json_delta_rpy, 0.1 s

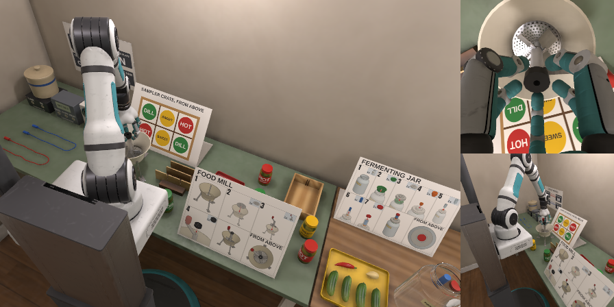R 486 253 991, 0 0 -100, 99 13 0, 42, tips 0 -29 146, 28 -9 147, 17 23 147, -17 24 147, -28 -9 147. Base. Camera -347 -399 1924, 69 16 -71, 32 -94 10

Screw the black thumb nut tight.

{"arm": {"position": {"x": -0.6, "y": -0.4, "z": 0.4}, "rotation": {"roll": 0.0, "pitch": 0.1, "yaw": 11.2}, "grip": 0.22, "thumb": {"thumb_x": 0.0, "thumb_y": 3.0, "thumb_z": 0.0}, "index": {"index_x": -3.0, "index_y": 1.0, "index_z": 0.0}, "middle": {"middle_x": -2.0, "middle_y": -3.0, "middle_z": 0.0}, "ring": {"ring_x": 2.0, "ring_y": -2.0, "ring_z": 0.0}, "little": {"little_x": 3.0, "little_y": 1.0, "little_z": 0.0}}}
